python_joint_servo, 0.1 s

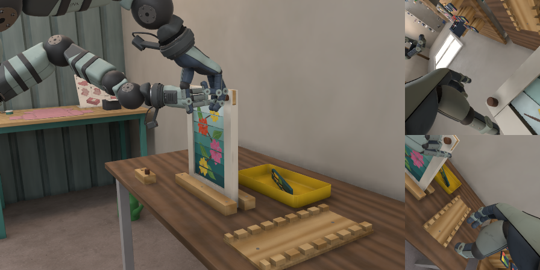R joints 162 49 43 99 67 -19 -45, 502 -321 333, 0 0 -100, 100 0 0, 40, tips 13 13 104, 20 65 106, 5 66 105, -8 34 55. L joints 123 6 53 92 -3 40 -137, 636 -113 319, 100 1 0, -1 100 0, 61, tips 13 11 103, 13 -89 104, 5 -37 62, -8 -34 55. Torso joints 598. Base. Camera 174 -912 422, 47 86 -21, 87 -49 -3
right.servo_j([2.821, 0.848, 0.746, 1.731, 1.163, -0.323, -0.784])
right.gripper.move(0.040)
right.move_thumb(0.013, 0.013, 0.104)
right.move_index(0.020, 0.065, 0.106)
right.move_middle(0.005, 0.066, 0.105)
right.move_ring(-0.008, 0.034, 0.055)
left.servo_j([2.150, 0.099, 0.925, 1.611, -0.059, 0.695, -2.387])
left.gripper.move(0.061)
left.move_thumb(0.013, 0.011, 0.103)
left.move_index(0.013, -0.089, 0.104)
left.move_middle(0.005, -0.037, 0.062)
left.move_ring(-0.008, -0.034, 0.055)
torso.move(0.598)
base.move(0.000, 0.000, 0.000)

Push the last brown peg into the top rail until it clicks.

right.servo_j([2.822, 0.849, 0.746, 1.732, 1.164, -0.323, -0.783])
right.move_thumb(0.013, 0.012, 0.104)
right.move_index(0.020, 0.066, 0.106)
right.move_middle(0.005, 0.066, 0.106)
left.servo_j([2.166, 0.112, 0.939, 1.660, -0.026, 0.726, -2.367])
left.gripper.move(0.050)
left.move_thumb(0.013, 0.000, 0.104)
left.move_index(0.013, -0.084, 0.105)
